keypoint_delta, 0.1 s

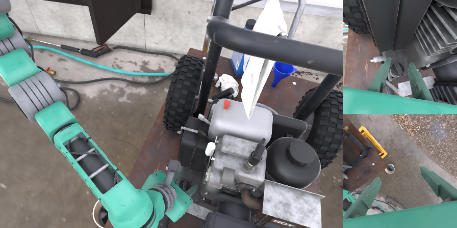R -209 525 -14, 0 100 0, -65 0 -76, 104. L 79 691 253, 52 67 53, 72 -1 -69, 42. Base. Camera 1447, 4 82 57, 100 -5 0

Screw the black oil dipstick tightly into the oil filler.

R500500500500500500500500500 L521500485463501551440500517 B500500500
